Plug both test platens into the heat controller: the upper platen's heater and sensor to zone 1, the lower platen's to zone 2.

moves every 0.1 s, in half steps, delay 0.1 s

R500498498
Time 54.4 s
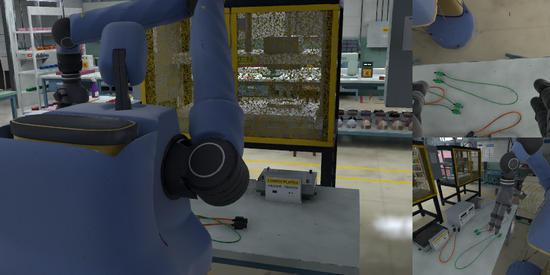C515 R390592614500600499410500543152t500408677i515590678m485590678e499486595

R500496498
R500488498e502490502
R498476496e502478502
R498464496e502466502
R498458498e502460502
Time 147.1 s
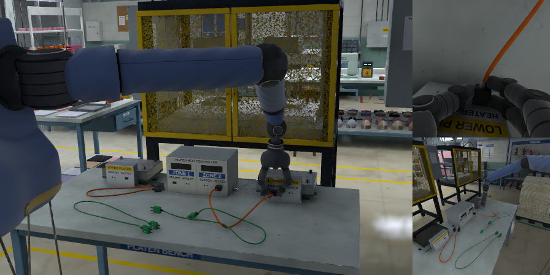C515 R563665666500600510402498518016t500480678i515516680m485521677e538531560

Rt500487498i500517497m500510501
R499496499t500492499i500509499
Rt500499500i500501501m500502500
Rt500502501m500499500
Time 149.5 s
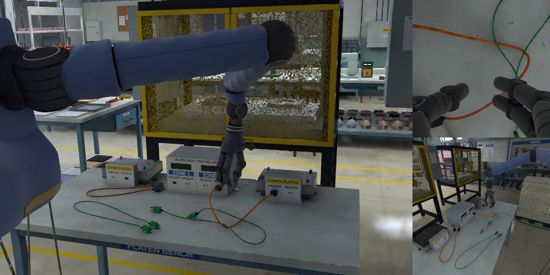C515 R517644644491599496443491418035t500470677i515528678m485528678e540515548

R421502481494442500500e489488541
R417510479494442500500e487492545
R416530481497454500500e484502550
R421558481497470500500
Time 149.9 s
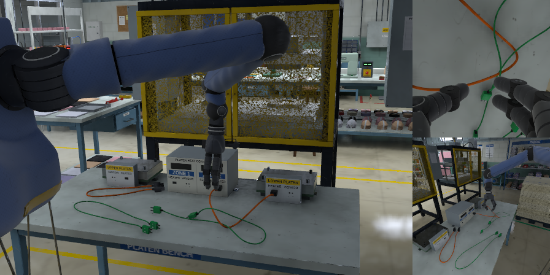C515 R504645640494599490476488404035t500470677i515528678m485528678e538513556

R437568483497484500500e493540539
R455556487e501556518
R475534491501500501500e506550497
R489514494e504526493
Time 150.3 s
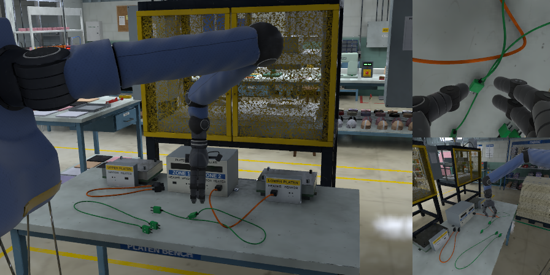C515 R488658637497599486496486401035t500470677i515528678m485528678e536519565

hold
hold
hold
hold
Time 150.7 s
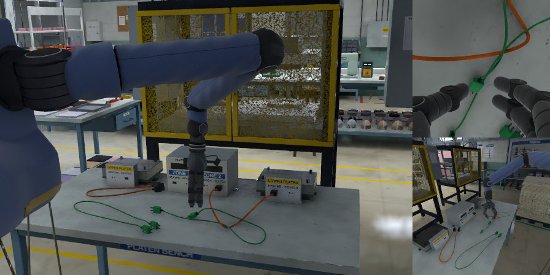C515 R487660636496599487496487401035t500470677i515528678m485528678e536522564

hold
R499498499
hold
hold
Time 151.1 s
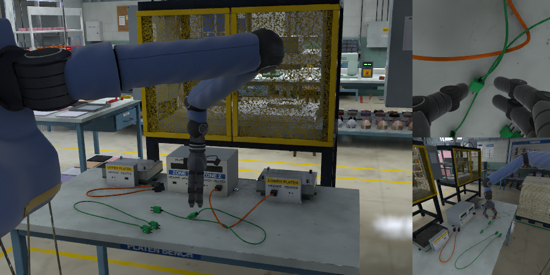C515 R487660636496599487496487401035t500470677i515528678m485528678e536522564

hold
R493506501499506490500
R489516502499512482500
R486524505499514473500
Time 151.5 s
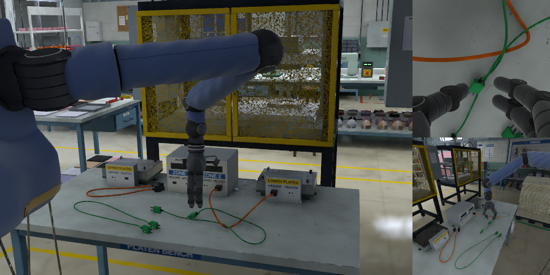C515 R487661636498599487494487401035t500470677i515528678m485528678e536522566

R486526505498516472500
R489526502498512477500
R494528500499506487500
R499528499
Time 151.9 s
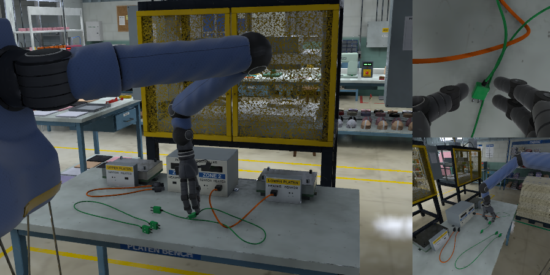C515 R485667637515598485481488403035t500470677i515528678m485528678e530524579

R499522499
R497512497
hold
hold
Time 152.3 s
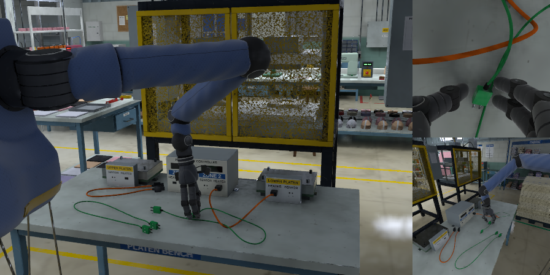C515 R485672637515598485480488403035t500470677i515528678m485528678e529527581

hold
hold
hold
Rt500516499m500486498
Rt500518497m500483495
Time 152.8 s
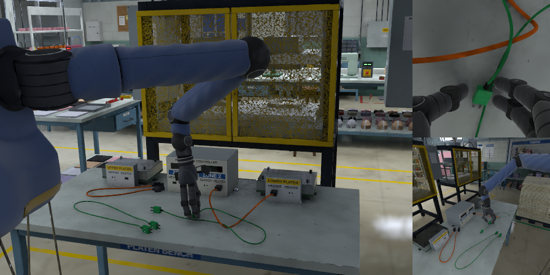C515 R485672637515598485481488403035t500470677i515528678m485528678e529527581

Rt500518497m500483495
Rt500520494m500483493
Rt500520493m500482493
Rt500520493
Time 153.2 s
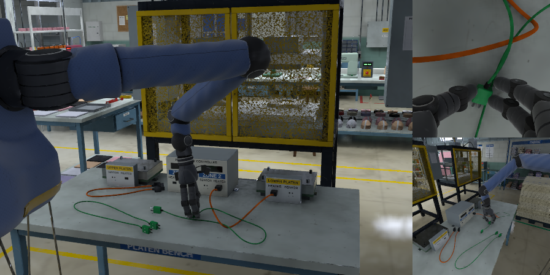C515 R485672637515598485481488403019t500484676i515528678m485522677e529527581

Rm500479492
Rt500516493m500477491
Rt500515494
hold
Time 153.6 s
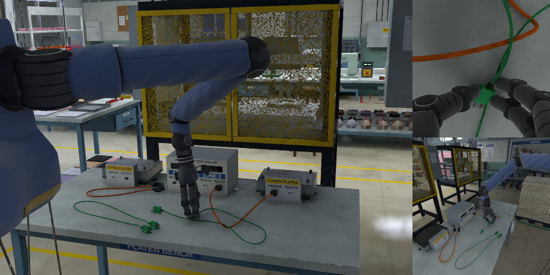C515 R485672638515598485481488403017t500487676i515528678m485525678e529527581

hold
R500480500500502500500
R500460503501502501500e506476486
R504438510505504506500
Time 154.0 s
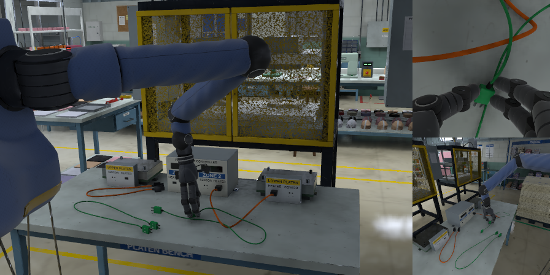C515 R486671637515598485480488403017t500487676i515528678m485525678e530526581

R511428514508508509500
R533422518512514510500
R556426524517520509500
R583438524518524508500
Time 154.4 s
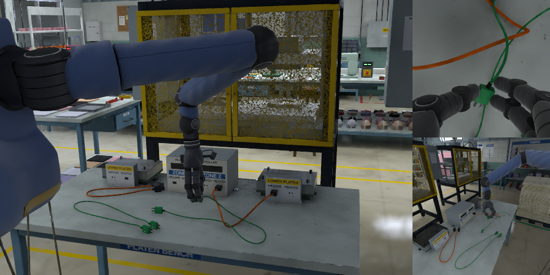C515 R491655641508599492473494404017t500487676i515528678m485525678e534520570

R604452523520528506500e531498399
R620464522521530502500e525504407
R623470519521530499500e521508414
R626478511521532496500e518514417
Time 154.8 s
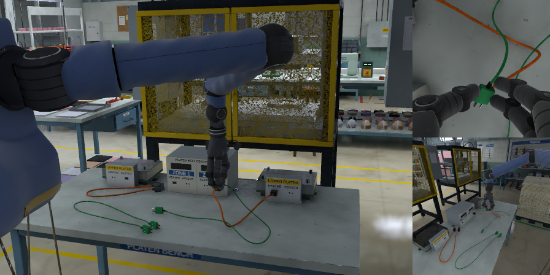C515 R513646647504600504454506411017t500487676i515528678m485525678e540518550

R626484500522534491500e515518420
R625494484522536485500e514524416
R623504470522536482500e511528418
R619514457519538479500e508528424
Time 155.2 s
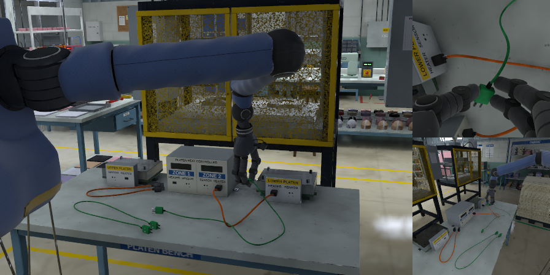C515 R540644646513598517435521427017t500487676i515528678m485525678e544521533

R616518451516538476500e505528435
R615520450516538474500e503524445
R613524451514536471500
R603538449511536465500
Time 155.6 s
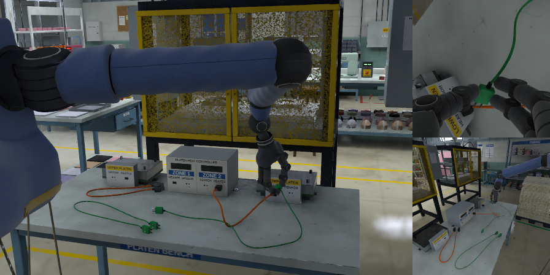C515 R566648637533592522423540450017t500487676i515528678m485525678e545526518

R588552447507534461500
R559562455504526461500
R531564468501516466500
R510556482499508479500
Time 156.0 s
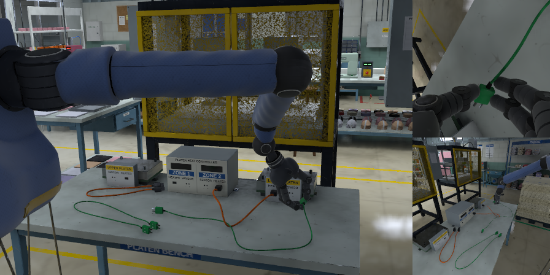C515 R584660627558580516427560468017t500487676i515528678m485525678e545531518

R500540492e498524524
R496520498e497520511
R494506497
hold
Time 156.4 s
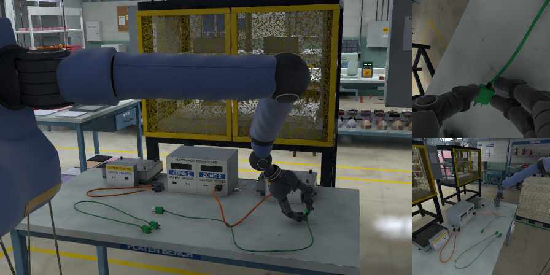C515 R585667626564576514430564469017t500487676i515528678m485525678e545535523

hold
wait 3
R496496498
hold
hold
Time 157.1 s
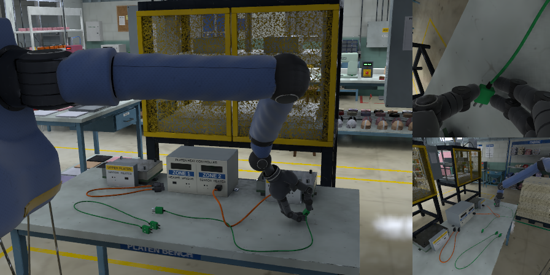C515 R585667626564576514430564469017t500487676i515528678m485525678e545536523

hold
R499496501499500496500
R500496503498500489500
R498498504499498487500e497516514
R497502503499498493500e497524503
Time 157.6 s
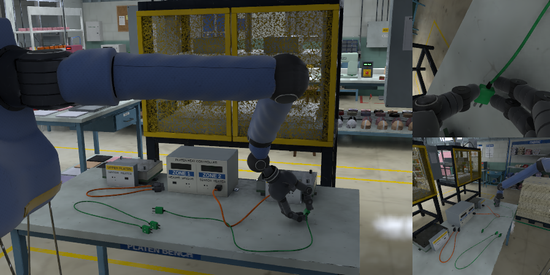C515 R585667626567573514433567468017t500487676i515528678m485525678e545536525

R497504497
R499504499
R497502500
R497502500
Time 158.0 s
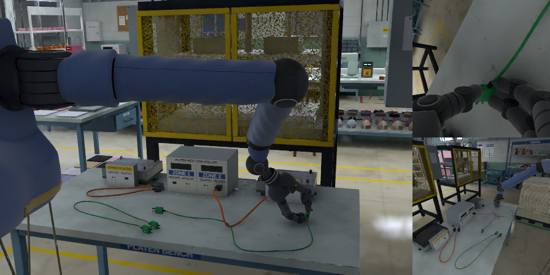C515 R585669626568572514435568468011t500491675i515529678m485522678e545539525

R497502500
R497504500
R497502497
hold
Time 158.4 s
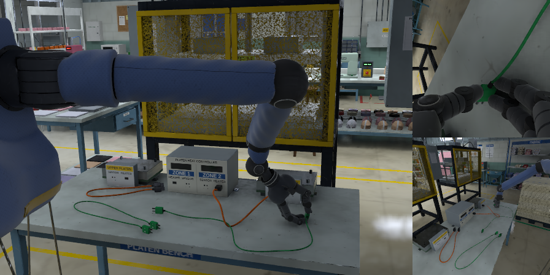C515 R585670627568572514435568468011t500492674i515529678m485522678e545539526

R497496500
R497496500
hold
hold
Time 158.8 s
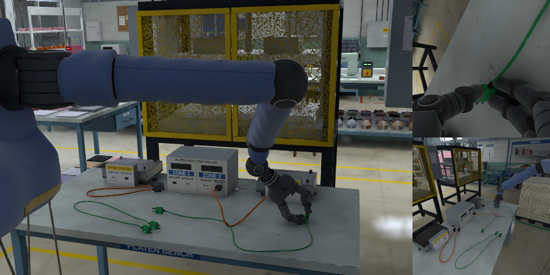C515 R585670627568572514434568468011t500492674i515529678m485522678e545539526

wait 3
Rt500487500i500499500m500503500
Rt500490498i500499500m500505500
Rt500491497i500501500m500507500
Rt500487500i500501500m500509501
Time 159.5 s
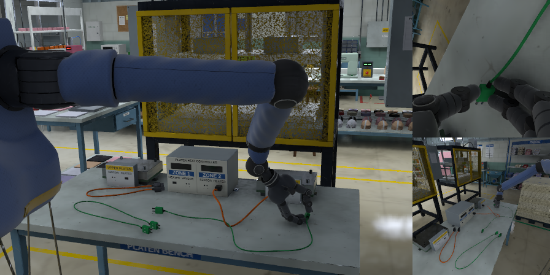C515 R585670627568572514435568468018t500484674i515528678m485522677e545539526

Rt500492502m500509501
Rt500495503m500509502
Rt500501502m500507503
Rm500506503
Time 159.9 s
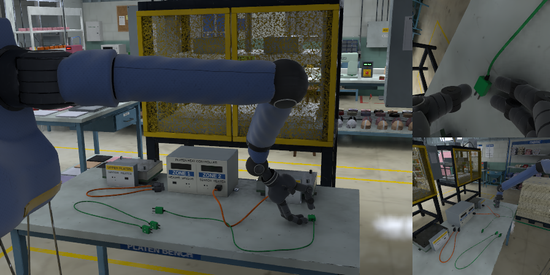C515 R585670627568572514434568468030t500474674i515529678m485525677e545539525

Rm500504503
Rm500502502
Rm500500501
Rm500500499
R499498499t500494501i500499500m500504498
R499488499500502506500m500506498
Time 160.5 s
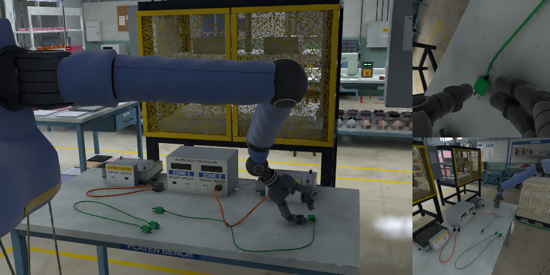C515 R585670627568572514434568468028t500476675i515529678m485524679e545539525

R499480499498502513500t500495501
R499474499497504520500
R500474500497504523500m500501501
R506480500496504528500m500499501
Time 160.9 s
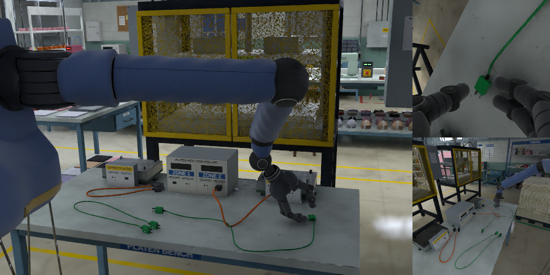C515 R585668626562578512428562468035t500471676i515528678m485529677e545538524

R511490500493506537500
R517494501493508548500
R521496502491508555500
R521496499493508556500
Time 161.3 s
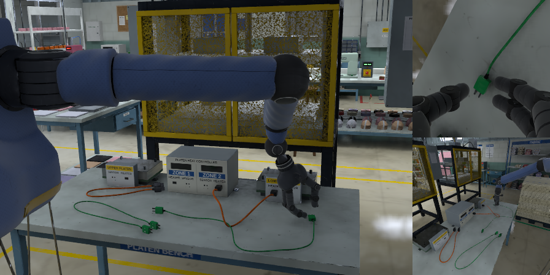C515 R587666627540591507414540469035t500471676i515528678m485528678e545536524

R518496499494508552500
R514494500495506541500e492506571
R510496499496504528500e493508562
R503494500498504516500e493508542
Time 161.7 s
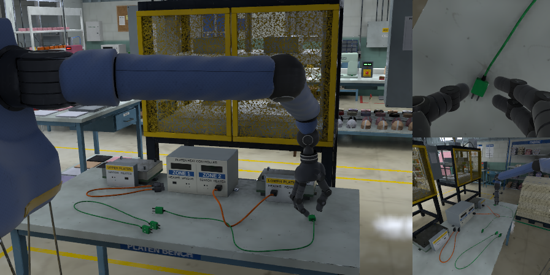C515 R591667627505600501404505473035t500471676i515528678m485528678e544536534

hold
hold
hold
hold
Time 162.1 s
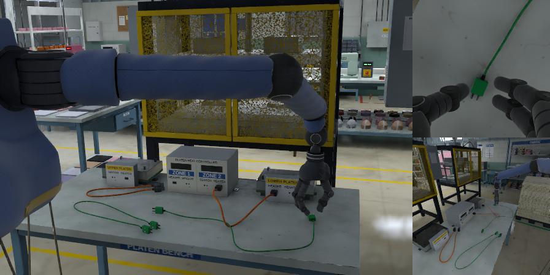C515 R591666627498600500403498475035t500471676i515528678m485528678e543536537

hold
R497498497
R499496496
hold
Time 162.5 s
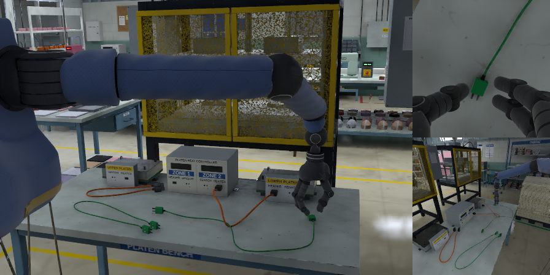C515 R591667627499600500403499475035t500471676i515528678m485528678e543537537

hold
hold
R497500500
R500504500
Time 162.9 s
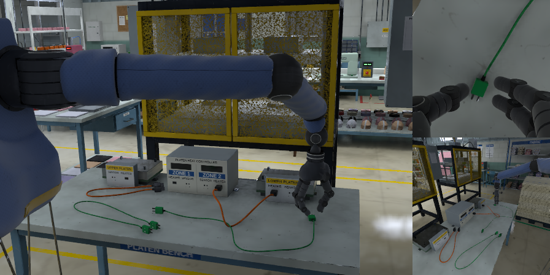C515 R591666627499600500403499475035t500471676i515528678m485528678e543536537

R500506500
R499506499
R499506499
R499508499
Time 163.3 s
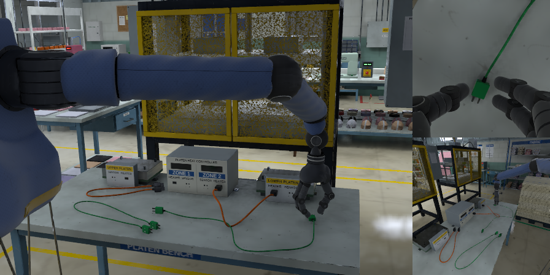C515 R592669627499600500403498475035t500471676i515528678m485528678e543537538

R497508500
R497508500
R496506498
R496506498
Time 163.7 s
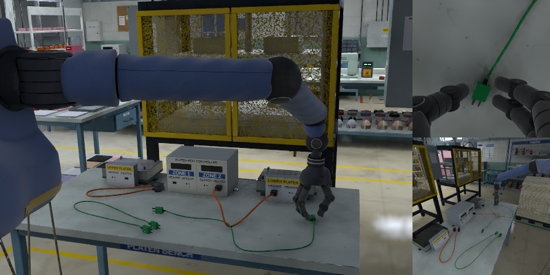C515 R592671627499600500403499475035t500471676i515528678m485528678e543538539

R496506498
R496506498
R497506497
R499504499
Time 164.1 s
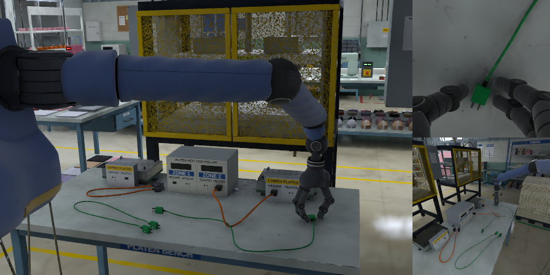C515 R592673627499600500403499475035t500471676i515528678m485528678e543539540

R497496497
R496496498
R497496500
hold
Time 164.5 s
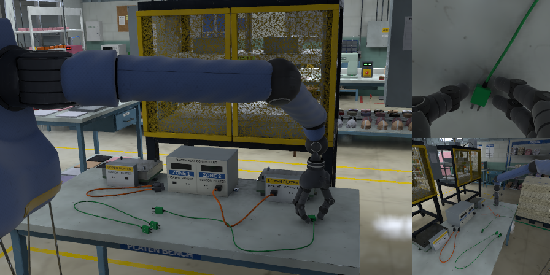C515 R592674626499600500403499475035t500471676i515528678m485528678e543540539

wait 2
Rm500498500
Rm500485497
Rt500513501m500484496
Rt500517498m500484495
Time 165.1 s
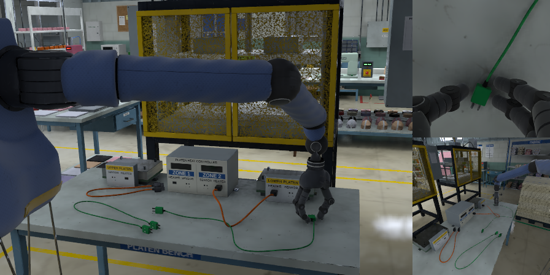C515 R592674627499600500403499475034t500471676i515528678m485527678e543540540

Rt500515498m500485495
Rm500485494
Rm500484494
hold
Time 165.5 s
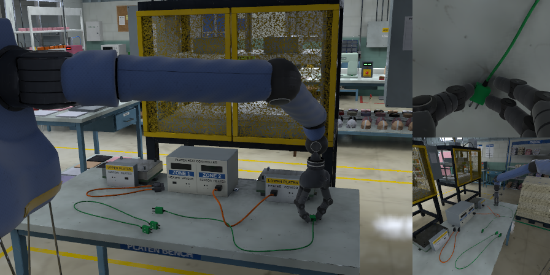C515 R592673627499600500403499475022t500478678i515528678m485517676e543540540

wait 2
R497486497500492500500
R497476497500484500500
R494476497500472500500
R493484496500460500500
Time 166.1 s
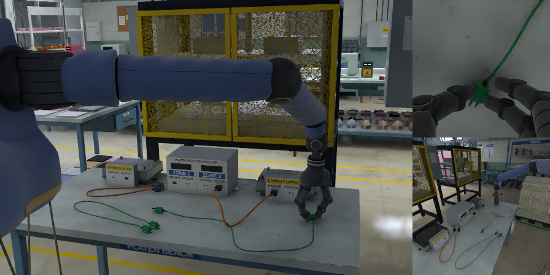C515 R592671627499600500405499469019t500479677i515528678m485515676e543539539

R493490496500450500500
R493490496500446500500t500507498
R493492496500446500500
R493490496500446500500
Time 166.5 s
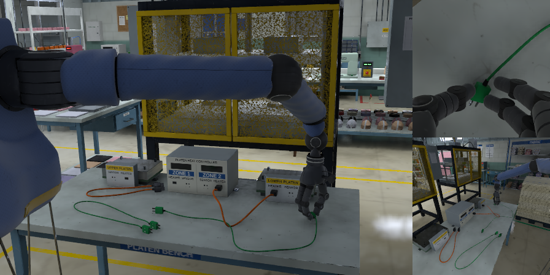C515 R591670626499600500420499440019t500480677i515528678m485515676e543537538

R493490496501444499500e500488511
R493490496501444499500
R493492496500444500500
R490496498500446500500
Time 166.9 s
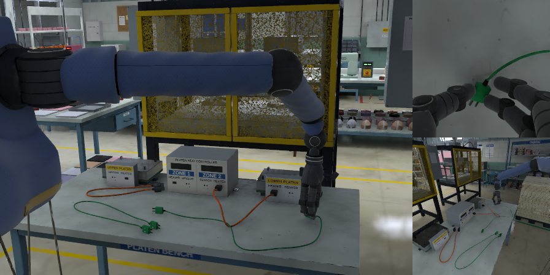C515 R590668626499600500446499416019t500480677i515528678m485515676e543533538

R490498498500446500500
R492498497500444500500e500512508
R492496497501444499500e500510503
R490498495501446499500e501504504
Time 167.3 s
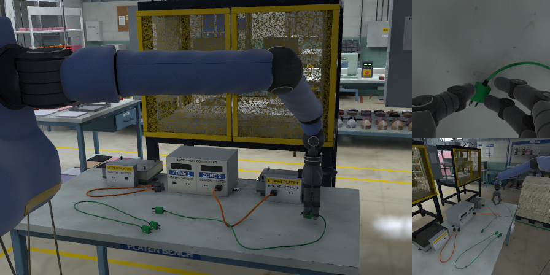C515 R589668625499600499484499401019t500480677i515528678m485515676e543533538

R490496498500446500500e500498514
R489500497499446499500
R493498498500454500500
R496500498500464500500e500514511
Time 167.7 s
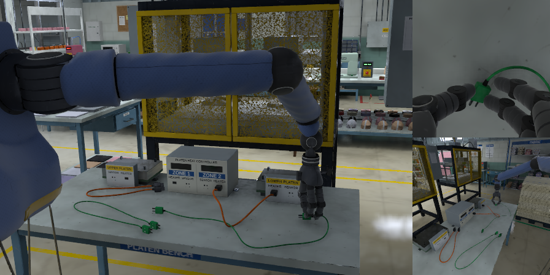C515 R587669625500600499529499404019t500480677i515528678m485515676e544533537

R496510498500478500500
R494518497500490500500
R496514498
hold
